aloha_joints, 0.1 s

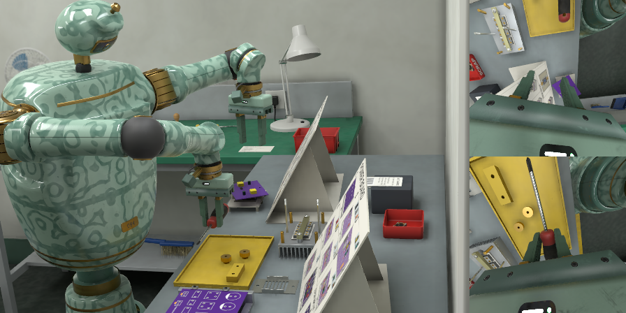R joints 98 -14 -107 93 -115 88 -26, 308 130 96, 0 -2 -100, -96 -29 1, 26. L joints 116 84 -93 138 145 -121 4, 309 332 253, -1 -2 -100, -100 3 1, 52. Torso joints 334. Base. Camera 1336 -1172 754, -56 78 -29, 82 56 -8
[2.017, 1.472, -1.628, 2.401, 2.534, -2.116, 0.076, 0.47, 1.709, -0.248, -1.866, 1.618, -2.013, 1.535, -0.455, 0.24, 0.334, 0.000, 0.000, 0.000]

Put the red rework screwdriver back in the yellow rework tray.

[1.975, 1.695, -1.656, 2.409, 2.452, -2.158, 0.167, 0.47, 1.617, -0.274, -1.946, 1.566, -2.065, 1.455, -0.452, 0.15, 0.333, 0.000, 0.000, 0.000]
